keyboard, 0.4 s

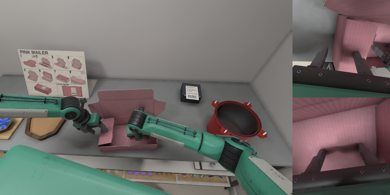R -37 707 334, 0 99 14, 100 0 3, 80. L -234 636 331, 29 96 3, 96 -29 2, 62. Base. Head 16 49. Camera 1523, 0 76 66, 100 0 0

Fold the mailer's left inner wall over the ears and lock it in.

L> d18 f20 w3 i10 q3 j4 x12
